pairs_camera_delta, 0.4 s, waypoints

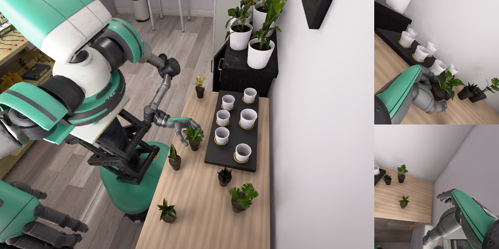R -235 161 352, 14 51 85, 84 38 -37, 96, tips 15 -12 123, 21 106 124, 4 106 125, -13 107 122, -28 104 102. L 28 59 793, 52 80 -30, -85 45 -27, 40, tips 15 -9 125, 15 -85 126, 6 -43 75, -10 -40 67, -21 -39 60. Camera 723, -7 -61 -79

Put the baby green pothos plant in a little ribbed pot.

R: position x=+0 y=+0 z=+0 | L: position x=+1 y=+2 z=+0 grip=-27 thumb thumb_x=+0 thumb_y=-13 thumb_z=+0 index index_x=+0 index_y=+13 index_z=+0 middle middle_x=+0 middle_y=+0 middle_z=+0 ring ring_x=+0 ring_y=+0 ring_z=+0 little little_x=+1 little_y=+0 little_z=-1
